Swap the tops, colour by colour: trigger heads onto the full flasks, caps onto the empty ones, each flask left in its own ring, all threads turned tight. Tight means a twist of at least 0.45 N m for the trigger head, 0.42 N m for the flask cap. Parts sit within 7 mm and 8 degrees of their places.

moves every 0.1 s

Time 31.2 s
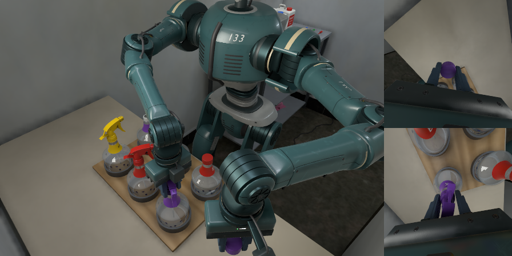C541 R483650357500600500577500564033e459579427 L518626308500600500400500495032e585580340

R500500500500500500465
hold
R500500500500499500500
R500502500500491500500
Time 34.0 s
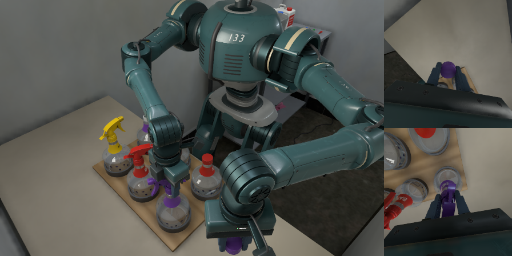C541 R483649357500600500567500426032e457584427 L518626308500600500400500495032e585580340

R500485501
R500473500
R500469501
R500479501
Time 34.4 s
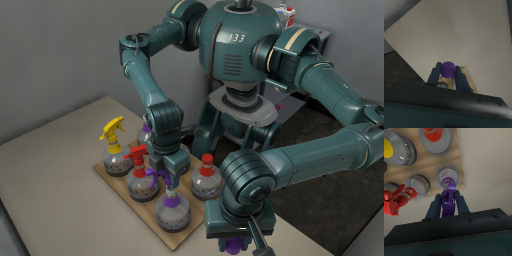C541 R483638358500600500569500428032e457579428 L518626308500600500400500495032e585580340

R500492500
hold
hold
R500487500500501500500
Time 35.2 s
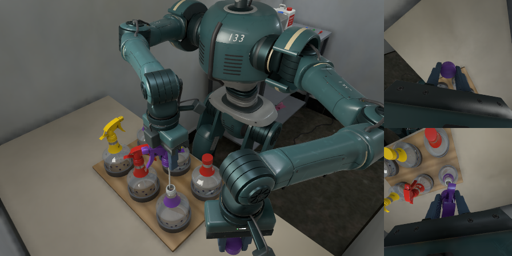C541 R483621357500600500564500423032e458570428 L518626308500600500400500495032e585580340

R499439504500506500500
R494445517500506500500
R488455533500506500500
R482471547500506500500
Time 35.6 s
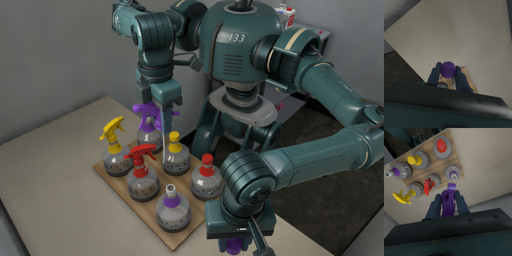C541 R481597364500600499557500418032e455557434 L518626308500600500400500495032e585580340

R479485555500506500500e452487541
R478495560501506500500e453492546
R478499561501506500500
R478501561501506500500
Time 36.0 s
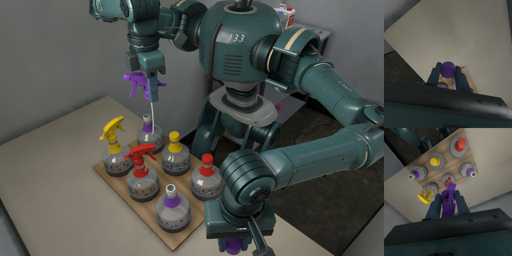C541 R471593393500600499548499412032e435554453 L518626308500600500400500495032e585580340

R478502561501506500500
R478502561501506500500
R478502561501506500500e475505558
R478504561501506499500e480507560
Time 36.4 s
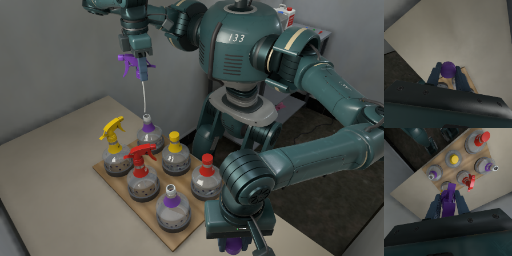C541 R461593419499600499540499408032e422555476 L518626308500600500400500495032e585580340

R479510558501506500500e484513559
R484523545501506500500e489518547
R490535528501505500500e492520533
R495535513501505500500
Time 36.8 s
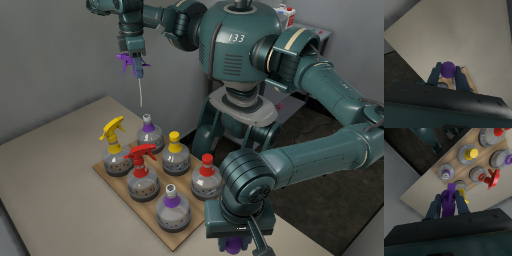C541 R456604436500600500532500405032e417562497 L518626308500600500400500495032e585580340

R498528504500504500500
R500516500500503500500
hold
hold
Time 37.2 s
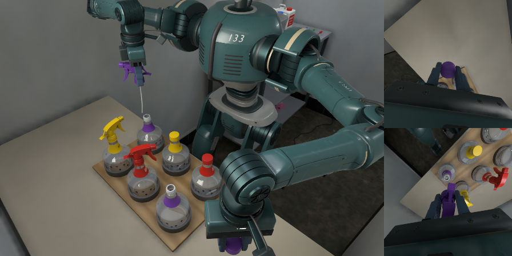C541 R455610436500600500529500404032e416566498 L518626308500600500400500495032e585580340

hold
R506505502
R512511504
R509521503
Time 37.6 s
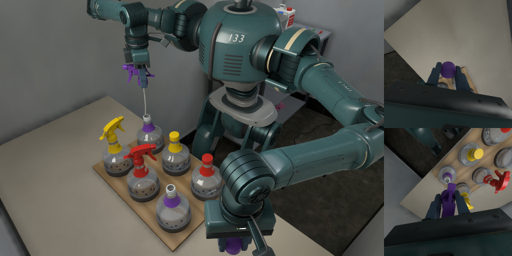C541 R458612437499600500529500404032e416566498 L518626308500600500400500495032e585580340

R503531501
R498540500500500499500
R496543500
R495540501499500500500e498518505
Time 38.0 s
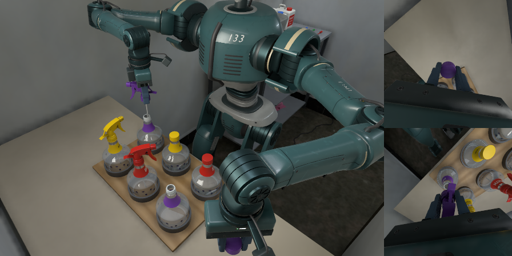C541 R458628437500600500529500404032e414574498 L518626308500600500400500495032e585580340

R495536501498500502500e498515506
R497531501496500503500e499513506
R499527501494500503500
R500520501493500504500
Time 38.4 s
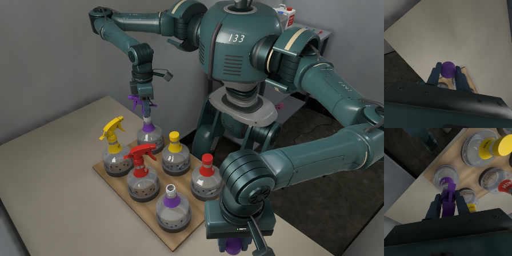C541 R457643438496600494529495404032e414581500 L518626308500600500400500495032e585580340

R500515501493498504500
R501511500496486504500
R501509500500472504500
R499506499503458506500
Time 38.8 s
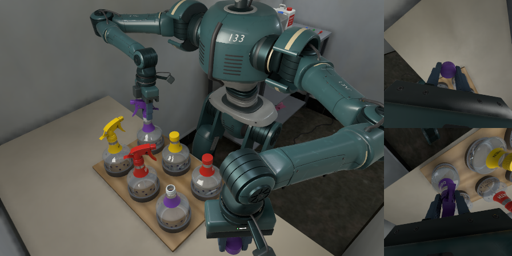C541 R457647438493599488556494417032e414583502 L518626308500600500400500495032e585580340

R499506497505448506500e500496496
R499506495507443505500e500494492
R500505495508443503500e500493491
R501501497510447500500
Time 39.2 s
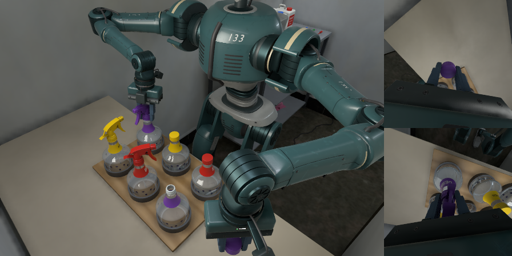C541 R457648436496600492599503485032e414581500 L518626308500600500400500495032e585580340

R501503500512453497500
R501504501508464498500
R501505502503476499500
R502506502501489500500
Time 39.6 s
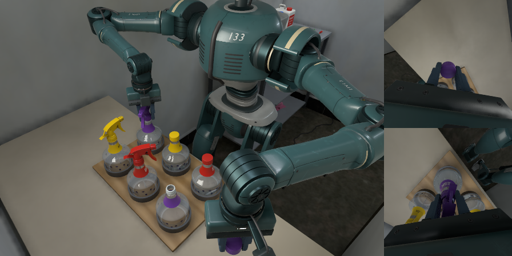C541 R457649437500600499596500528032e414580497 L518626308500600500400500495032e585580340

R501507501501499500500
R501507501501502500500
hold
hold
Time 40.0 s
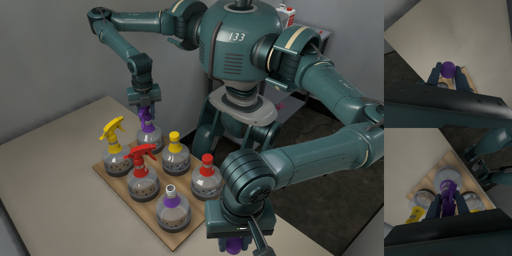C541 R457649437500600499596500528032e414580497 L518626308500600500400500495032e585580340

R501506502501524500500
R501506502500548500500
R501505502500557499500e500503500 Le499500500
R501504502500558499500e500503500
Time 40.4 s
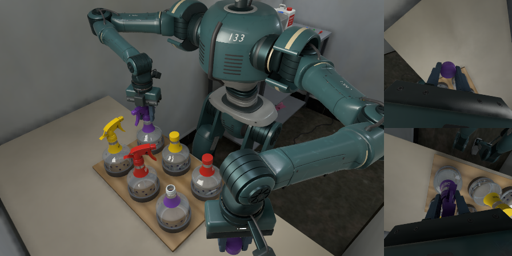C541 R457649437500600499593500464032e414581497 L518626308500600500400500495032e585580340

R502504502500558499500e500503499
R502504501500558499500 Le501503500
R502504501499558499500
R502504500499558499500
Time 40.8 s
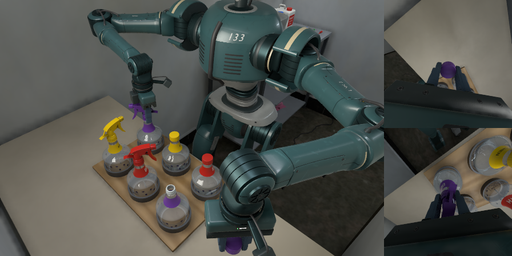C541 R457649437499600500545501411032e414582497 L518626308500600500400500495032e585581340

R502504500499557499500
R502504500498558499500e499505502
R502504500498558499500e500503502
R502504499498558499500e500504501
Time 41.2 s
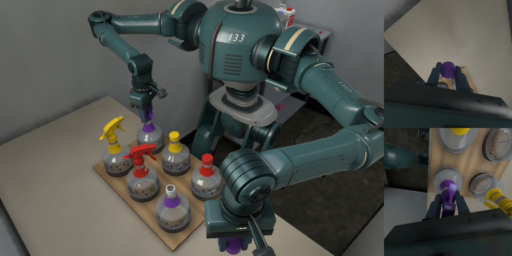C541 R457649437499600501454501411032e414583497 L518626308500600500400500495032e585581340

R502504499498558499500e500507502
R502504499497558499500e500505503
R502504499497558499500
R501504499497558500500
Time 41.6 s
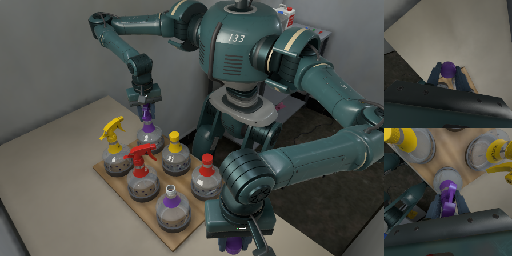C541 R457649437500600501403500476032e414584497 L518626308500600500400500495032e585581340

R501504499498558500500
R501504499498558500500
R501504499498558500500e500503501
R500504499498558500500
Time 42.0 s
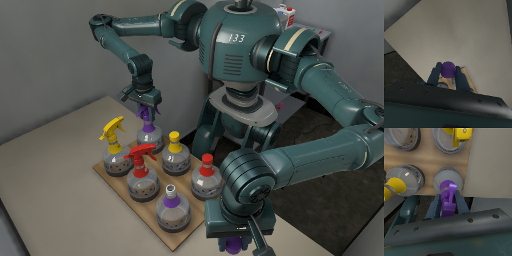C541 R457649437500600501417500556032e414586497 L518626308500600500400500495032e585581340

R500504499498558500500
R500504500498558500500
R500504500498558501500
R500504500499558501500e500504500
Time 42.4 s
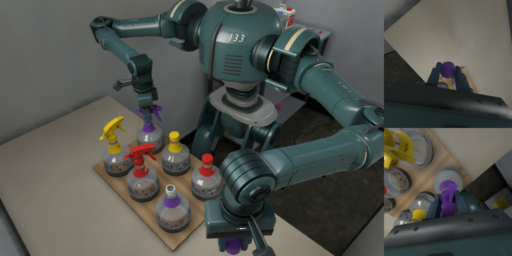C541 R457650437500600500487500599032e414588498 L518626308500600500400500495032e585581340

R500504500499558500500e501503499
R500504500499554500500e500503501
R500504500499537500500
R501504500500518501520
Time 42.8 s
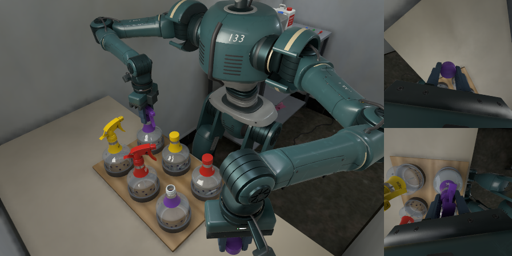C541 R457650437500600500548500588032e414589498 L518626308500600500400500495032e585581340

hold
R500503500500502500500
hold
R499496501
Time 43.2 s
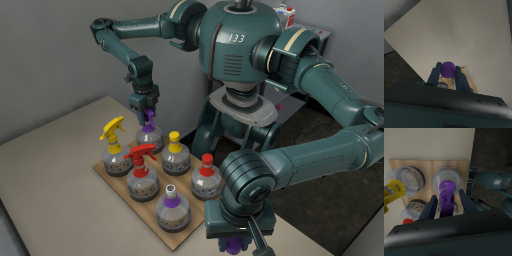C541 R458651437500600500551500586052e414590498 L518626308500600500400500495032e585581340

R500476500
R500456500500497500500
R501449500500477500500
R501454501501455500500
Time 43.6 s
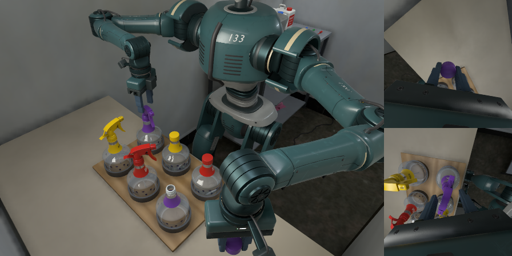C541 R457635437500600500539500592052e414583498 L518626308500600500400500495032e585581340

R500472501501444500500
R500490500501443500500e500497499
R500499500501443500500e500500499
R500501500501443500500
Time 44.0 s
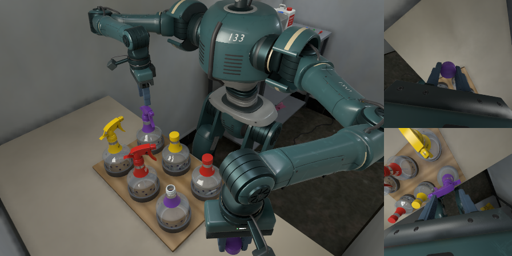C541 R457628437500600500448500585052e414580498 L518626308500600500400500495032e585581340

R500501500501442500500
R500501500500442500500
R500500500500443500500e500502501
R500500500501443500500
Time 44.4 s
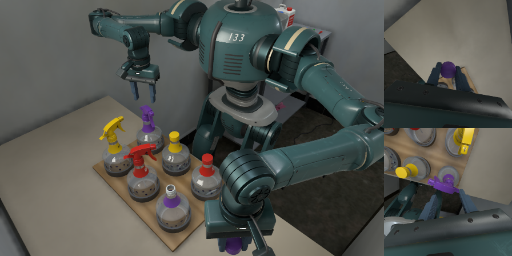C541 R457628437500600500404500527052e414582498 L518626308500600500400500495032e585581340

R500500500501443500500
R500504500501443500500
R499520500500443500500e501509502
R500537499500447500500
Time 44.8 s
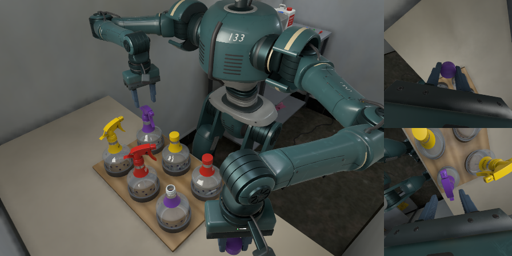C541 R457634437500600500422500437052e414584498 L518626308500600500400500495032e585581340

R500546500500466500500
R500545500
R499532500500498500500
R500517500500500500460
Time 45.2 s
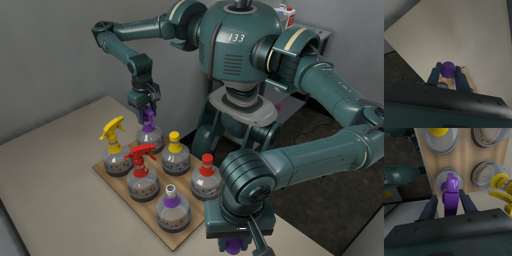C541 R457650437500600500436500423052e414593499 L518626308500600500400500495032e585581340

R500507500500500500460
R500502500500500501460
R500500500500500501460
R500500500500500500466
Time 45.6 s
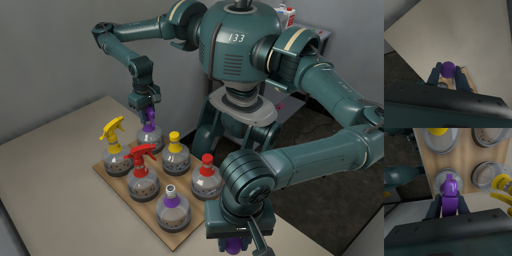C541 R457651437500600500437500423032e414594498 L518626308500600500400500495032e585581340

hold
R500500501500502500500
R500502500500509500500
R500504500500518500500
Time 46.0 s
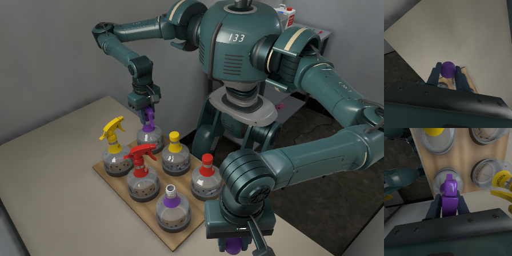C541 R457651437500600500430500429031e415594499 L518626308500600500400500495032e585581340

R500504500499534500500
R501505501499549500500
R501507501499556500500e501505500
R501509501499557500500
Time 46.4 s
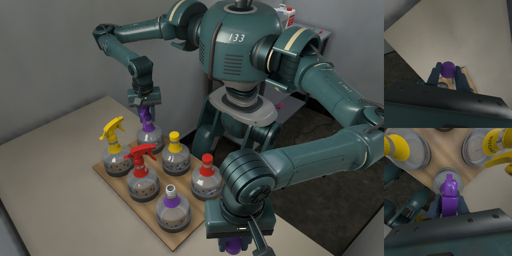C541 R457651437500600500400500491031e415595498 L518626308500600500400500495032e585581340

R501512501499557500500
R501514501499557499500
R501515501499557500500
R502516501499556500500
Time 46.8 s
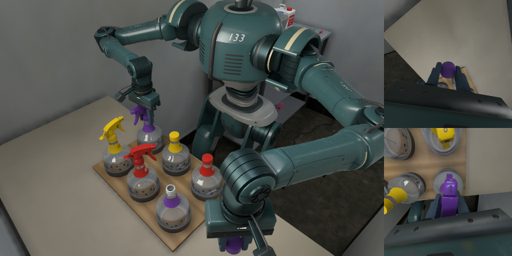C541 R457651437500600500427500568031e415598499 L518626308500600500400500495032e585581340

R503516502499551500500e502510502
R503516502499545500500
R503517501499538499500
R503517501500532499500
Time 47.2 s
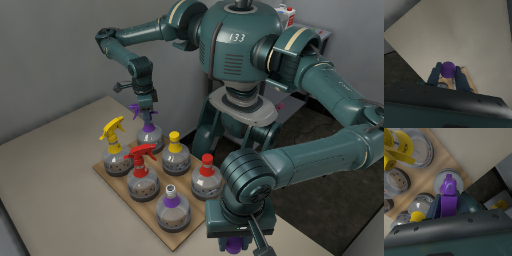C541 R457651437499600500480500598031e416600499 L519626308500600500400500495032e585581340

R503516500499530499500
R502516499499529499500
R502516499499523499500
R499501499500492500500 L499501499
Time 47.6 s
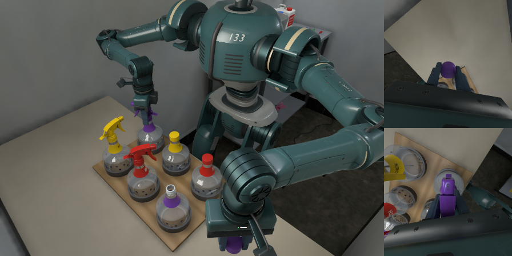C541 R457651438499600500509500600031e416602500 L519626308500600500400500495032e585581340

hold
R500501499501493499500
hold
hold
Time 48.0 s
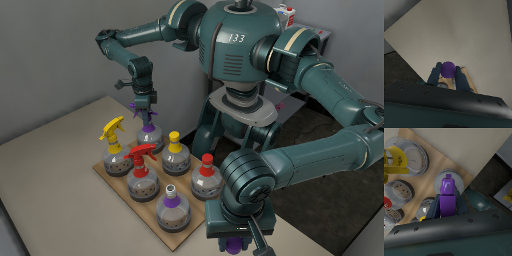C541 R456651437498600500496500600031e416601499 L518626308500600500400500495032e585581340

R503501500500500499519
R505498500500500498529 L499501501500501500500
R503487500 L493501511500505500500
R498472500 L485502522500510500500
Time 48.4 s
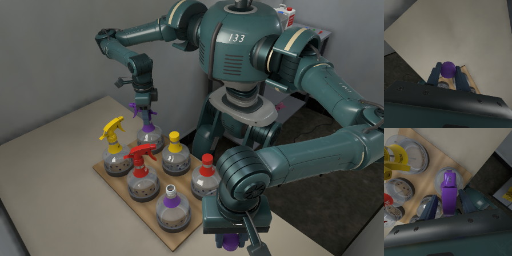C541 R457648437500600500496500600054e416600499 L516626311500600500400500500032e584581340

R497457500 L477502532500514500500
R499449500501499500500e495473492 L472503540500516500500
R500457498501495500500e496472492 L468503546500516500500
R499471497500491500500e498475496 L466503549500516500500
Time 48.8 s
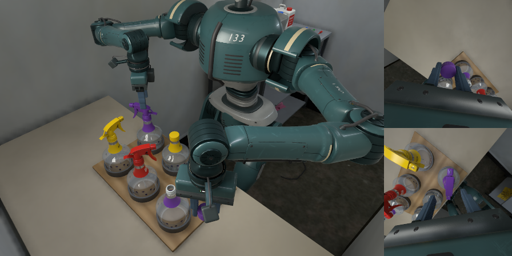C541 R457630437500600500493500600060e414590497 L506627326500600500402500521032e578581339

R499487498500493499500 L464503551500517500500
R499497499 L465504551501517500500
L468503547501516500500
L472503541500516500500
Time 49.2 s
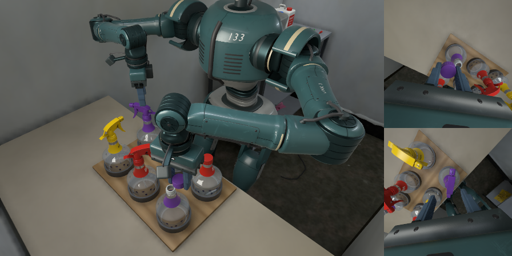C541 R456627436501600500487500599060e414587496 L489629349501600500412501547032e564582339

L478502532500514501500
L484502523501511501500
L491501512501507500500
hold
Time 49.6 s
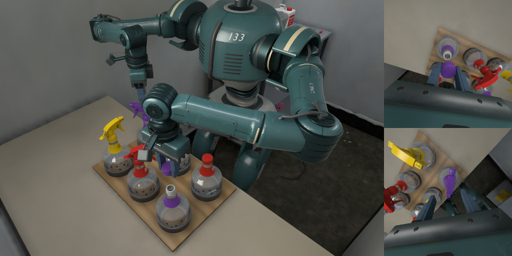C541 R456627436501600500487500599060e414587496 L483629358500600500419500559032e555582341

hold
hold
L499509498499500502500
L498520497497500504500
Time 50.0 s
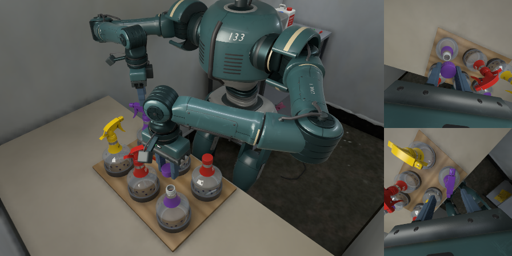C541 R456627436501600500487500599060e414587496 L483631357499600500419500559032e555583341

L500527498496500505500
L501527500496499506500
L501524501496500506500
L501521500497498505500
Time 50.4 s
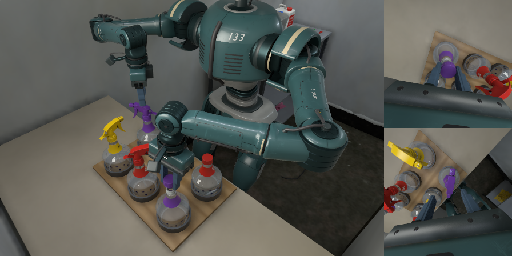C541 R456627436501600500487500599060e414587496 L483642357491599494419497559032e559588340

L500516500500487504500
L500510500502472503500e501504500
L498506500504458503500e499503500
L497505500506448504500
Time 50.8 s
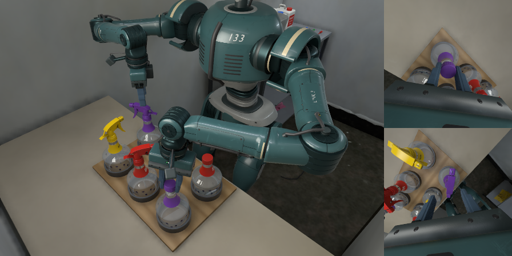C541 R456627436501600500487500599060e414587496 L483646357488599491404491525032e560590340

L497504499508443503500
L497501497508443501500
L499501498508447496500
L500502500509453492500
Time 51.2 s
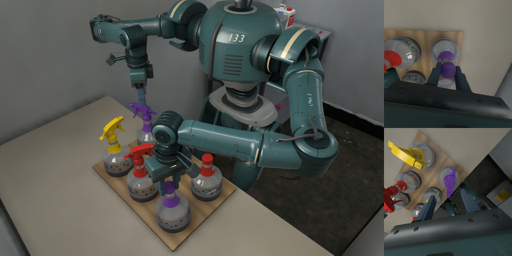C541 R456627436501600500487500599060e414587496 L482648356496600497422494438032e557594341

L501503501506464493500
L502504501502477497500
L501504500
L501505500500501500500
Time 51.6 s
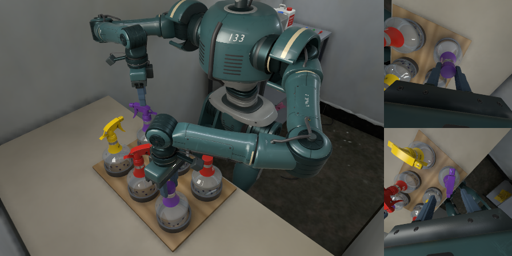C541 R456627436501600500487500599060e414587496 L482648357500600500442500418032e555595342

hold
hold
L501505499500525500500e502496499
L501506499500549500500
